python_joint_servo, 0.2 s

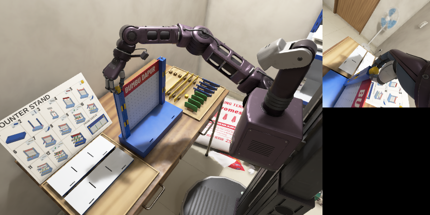R joints 116 11 -103 55 134 -67 -33, 574 55 343, 0 0 -100, 29 96 0, 15, tips 12 25 104, 20 52 105, 5 52 106, -9 36 47, -18 35 42. Torso joints 571. Base. Camera 172 545 873, 29 -64 -72, -91 -41 0
arm.servo_j([2.017, 0.200, -1.789, 0.961, 2.337, -1.163, -0.577])
arm.gripper.move(0.015)
arm.move_thumb(0.012, 0.025, 0.104)
arm.move_index(0.020, 0.052, 0.105)
arm.move_middle(0.005, 0.052, 0.106)
arm.move_ring(-0.009, 0.036, 0.047)
arm.move_little(-0.018, 0.035, 0.042)
torso.move(0.571)
base.move(0.000, 0.000, 0.000)

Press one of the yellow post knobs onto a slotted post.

arm.servo_j([2.017, 0.199, -1.788, 0.956, 2.338, -1.168, -0.578])
arm.gripper.move(0.013)
arm.move_thumb(0.012, 0.024, 0.104)
arm.move_index(0.020, 0.053, 0.105)
arm.move_middle(0.005, 0.053, 0.106)
arm.move_ring(-0.009, 0.036, 0.046)
